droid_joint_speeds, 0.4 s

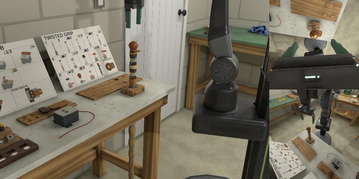R joints 5 16 75 0 89 5, 484 -105 349, 0 0 -100, -18 -98 0, 110. Torso joints 422. Base. Camera 169 1306 600, 20 -91 -37, -98 -22 2

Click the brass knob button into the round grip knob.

done
